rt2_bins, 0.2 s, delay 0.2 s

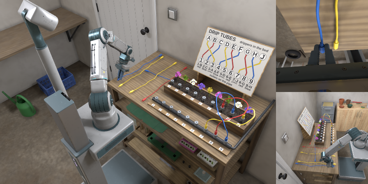R 420 309 42, -43 4 -90, -2 -100 -3, 12. Base. Camera -359 -851 1149, 46 57 -68, 72 -69 -9

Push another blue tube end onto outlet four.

0 141 86 135 144 101 141 255 128 128 128
